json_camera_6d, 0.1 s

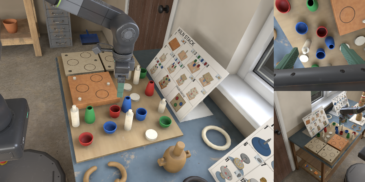R -67 -26 804, -13 74 65, -10 -67 74, 102. Base. Camera 724, 13 -74 -66
{"arm": {"position": [-0.067, -0.026, 0.804], "rotation": [-0.986, -0.031, -0.163, -0.101, -0.666, 0.739], "gripper": 0.102}, "base": [0.000, 0.000, 0.000]}

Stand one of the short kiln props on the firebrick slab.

{"arm": {"position": [-0.061, -0.051, 0.853], "rotation": [-0.991, -0.063, -0.122, -0.048, -0.669, 0.742], "gripper": 0.062}, "base": [0.000, 0.000, 0.000]}
